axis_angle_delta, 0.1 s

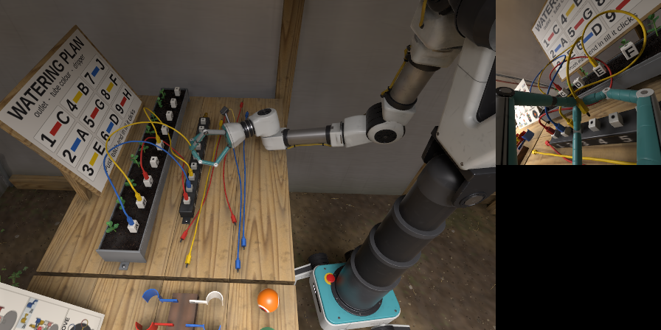R 601 -331 104, 96 25 -15, -6 -33 -94, 8, tips 0 -9 166, 12 8 168, -7 2 165. Base. Camera 473 331 786, -8 -65 -76, -99 11 1

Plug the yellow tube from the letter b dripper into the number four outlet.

position: 0.4 0.3 -1.8; rotation: -0.71 0.67 -0.22 0.9; gripper: 0.0; thumb: 0.0 0.5 -0.2; index: -1.0 -0.7 -0.6; middle: 0.7 -0.1 -0.3
base: 0.0 0.0 0.0
